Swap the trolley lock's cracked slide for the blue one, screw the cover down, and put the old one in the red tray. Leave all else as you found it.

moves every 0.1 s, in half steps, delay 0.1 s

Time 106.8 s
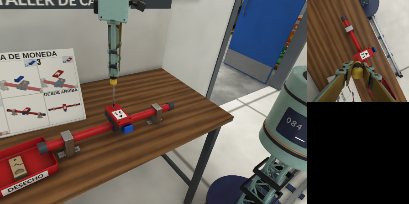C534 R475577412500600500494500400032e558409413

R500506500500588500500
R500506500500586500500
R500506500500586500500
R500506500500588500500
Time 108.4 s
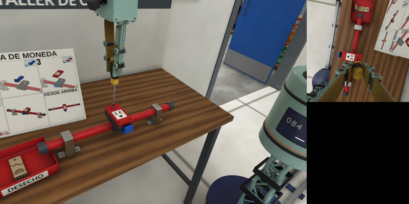C534 R475577412500600500444500583032e558409413

R500506500500540500500
hold
hold
hold
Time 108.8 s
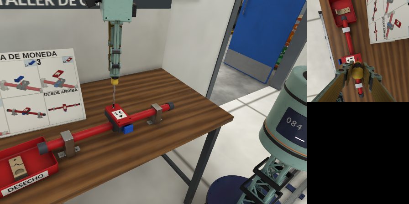C534 R475577412500600499474501596032e558409413

R501498499
R501490499501494501500
R501488499500466500500
R500490500500434500500
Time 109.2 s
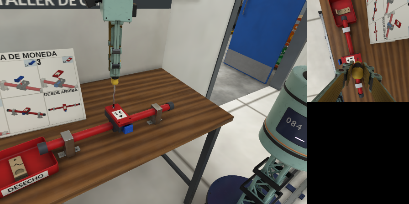C534 R475577412500600500472500596032e558408413

R500498500500416500500
R501500499500414500500
R501498499501416499500
R500500500501416499500
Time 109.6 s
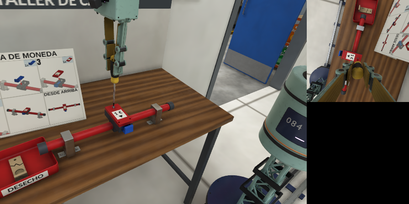C534 R475576412499600500427500568032e559408413

R500500500500416500500
R500500500500416500500
R501500501500414500500
R501500499500414500500
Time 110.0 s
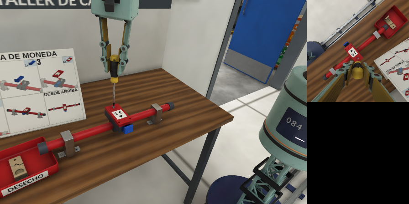C534 R475576412500600500401500514032e559408413

R501500501500414500500
R500498500500414500500
R500500500500416500500
R500500500501416499500
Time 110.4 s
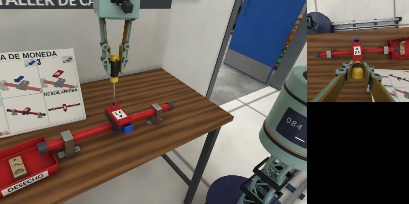C534 R475576412499600500412499453032e559408413

R501500501501414499500
R501500501500414500500
R501500501500414500500
R500498500500414500500
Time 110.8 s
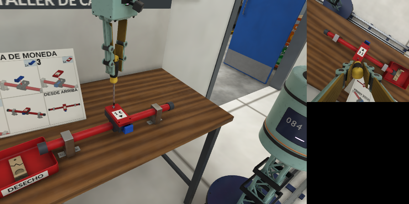C534 R475576412500600500455500411032e559408413

R500498500500414500500
R500500500500414500500
R500500500500414500500
R500500500500414500500
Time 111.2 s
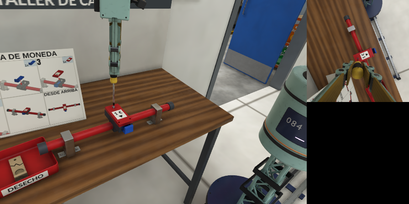C534 R475576412500600500516500401032e559408413

R499500501500416500500
R499500501500416500500
R499500501500414500500
R500498500501414501500
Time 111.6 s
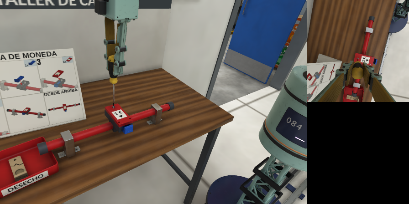C534 R475576412500600500570500429032e559408413

R500498500501414501500
R500500500500414500500
R500500500500416500500
R499500501500414500500
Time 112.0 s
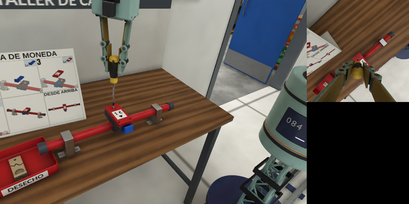C534 R475576412499600500599501484032e559408413

R500498500500414500500
R500500500500434500500
R500500500500466500500
hold
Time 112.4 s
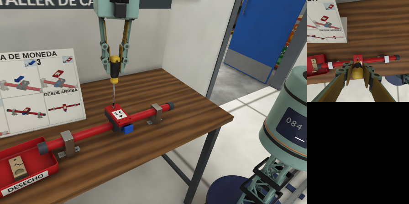C534 R475576413500600500592500540032e559408413

hold
hold
R500502500
R500504500
R500510500500498500500
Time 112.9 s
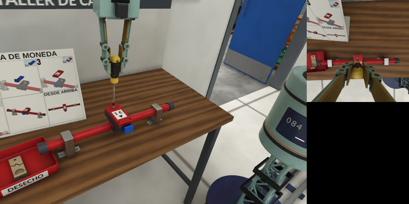C534 R475576413500600500590500544032e559408413

R500512500500504500500
R500512500500534500500
R500508500500566500500
R500508500500584500500
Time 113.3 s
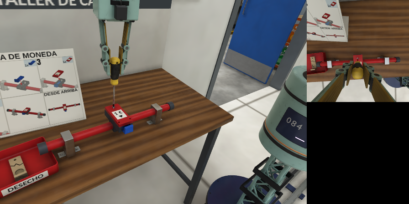C534 R475577413500600500593500536032e558409413

R500508500500586500500
R500508500500588500500
R501508499501588501500
R501508499501588501500
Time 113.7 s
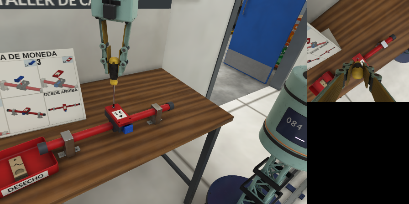C534 R475577413500600500597500476032e558409413

R500508500500586500500
R500508500499586501500
R501508501499588501500
R501508499501588501500
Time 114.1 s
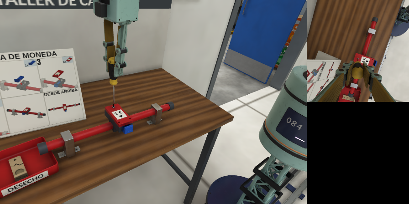C534 R475577412500600500565500424032e558409413

R500508500500586500500
R499508501499586499500
R500508500500588500500
R501508499500588500500
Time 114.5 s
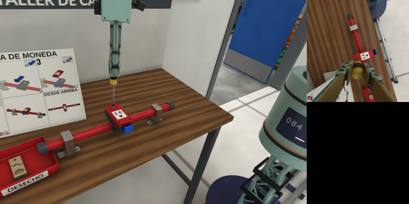C534 R475577412500600500509500400032e558409413

R501508499500586500500
R500508500500588500500
R500508500500588500500
R499508499500588500500
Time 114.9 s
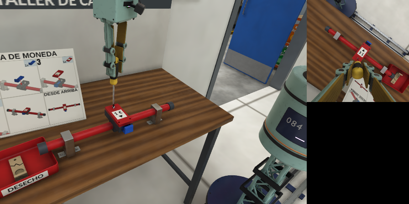C534 R475577412499600500449500414032e558408413

R500508500500586500500
R500508500499588499500
R499508501499588499500
R500508500500586500500
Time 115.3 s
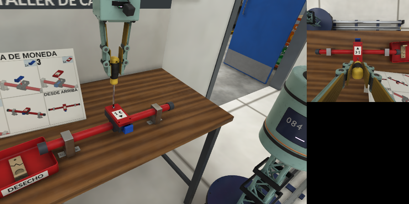C534 R475577412500600500408500460032e558409412

R500508500500586500500
R500508500500588500500
R499508501499588501500
R500508500499588501500
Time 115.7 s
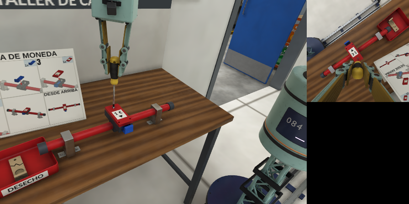C534 R475577412500600501402500521032e558409412

R500508500499586501500
R499508501500586500500
R499508501500586500500
R500508500500588500500
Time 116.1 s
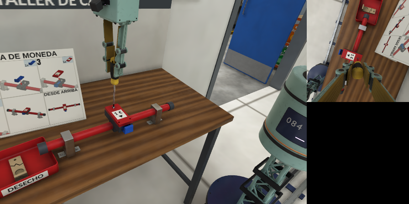C534 R475577412500600500433500574032e558409413

R500502500501568501500
R500494500500536500500
R500488500500492500500
R500488500500450500500
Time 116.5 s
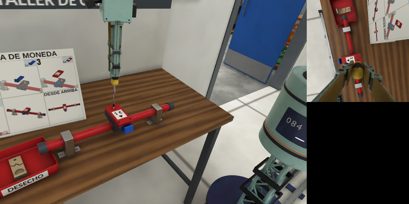C534 R475577412500600500473500596032e558409413

R501494499500422500500
R500500500500416500500
R500500500500416500500
R500500500500416500500
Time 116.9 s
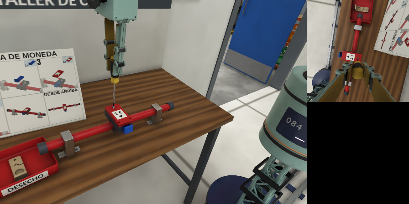C534 R475576412500600500432500574032e559408412

R500500500500414500500
R501500499500414500500
R503498500500416500500
R500500500500416500500
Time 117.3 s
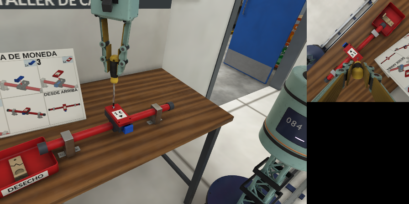C534 R475576412500600500402500521032e559408413

R500500500500414500500
R500500500500414500500
R503498500500414500500
R501498501500416500500
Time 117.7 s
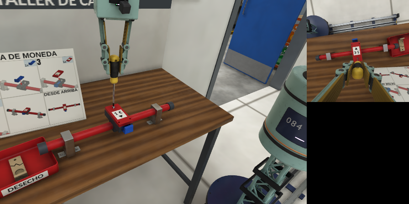C534 R475576412500600500408500460032e559408413

R501500501501414499500
R500500500501414499500
R500500500500414500500
R500500500500416500500
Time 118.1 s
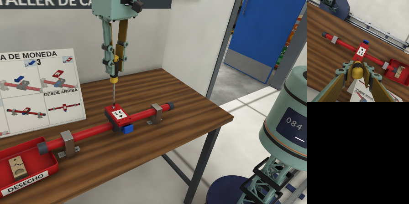C534 R475576412500600500449500414032e559408413

R501500501500414500500
R500500500500414500500
R499500501500414500500
R499500501500414500500
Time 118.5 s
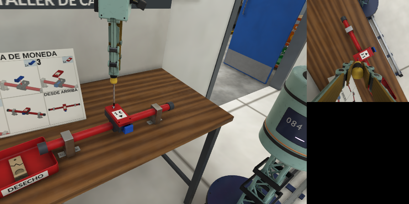C534 R475576412500600500508500400032e559408413

R501500501500414500500
R501498501501416501500
R500498500501414501500
R499498499500414500500
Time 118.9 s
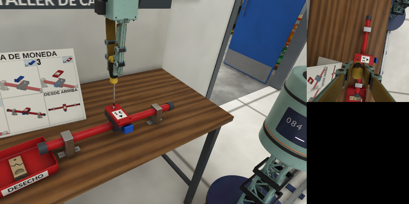C534 R475576413500600500565500424032e559408413

R497500500501414499500
R499500501500416500500
R500500500500416500500
R500500500500414500500
